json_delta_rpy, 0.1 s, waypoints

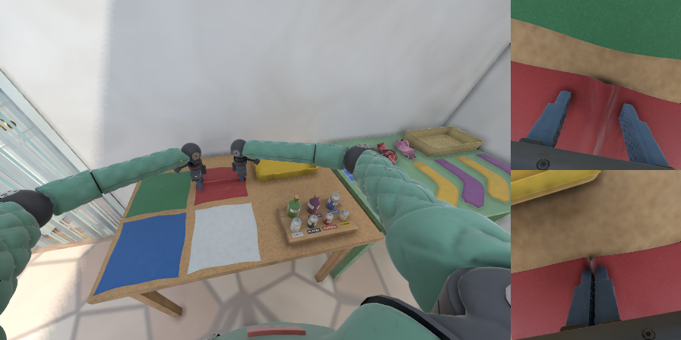R 813 -84 13, 0 0 -100, -100 5 0, 2. L 820 138 18, 0 0 -100, 100 -4 0, 54. Base. Head -12 42. Camera 147 -17 693, 72 -15 -68, -21 -98 0

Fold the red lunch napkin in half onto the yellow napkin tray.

{"right": {"position": {"x": 0.0, "y": 0.3, "z": -3.1}, "rotation": {"roll": 0.7, "pitch": -0.3, "yaw": 0.3}, "grip": 0.00}, "left": {"position": {"x": 0.1, "y": 0.2, "z": -1.3}, "rotation": {"roll": -0.2, "pitch": -0.2, "yaw": -0.5}}, "base": {"forward": 0.0, "left": -0.6, "turn_left": 0.0}, "head": {"pan": -0.3, "tilt": 0.0}}
